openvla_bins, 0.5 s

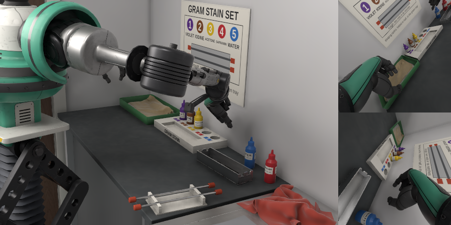R 174 29 1367, 51 72 47, -38 -30 87, 19, tips 15 24 124, 15 71 126, 6 44 74, -10 40 66, -21 39 60. L -216 -135 1740, 23 93 29, -97 22 6, 34, tips 15 -23 124, 21 -72 125, 4 -72 125, -13 -72 122, -27 -74 109. Base. Camera 1422, 1 -95 -31

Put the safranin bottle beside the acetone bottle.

163 150 61 127 138 130 48 128 128 128 128 128 128 128 128 128 128 128 128 128 128 128 128 128 128 128 128 128 90 128 128 128 128 128 128 128 128 128 128 128 128 128 128 128 128 128 128
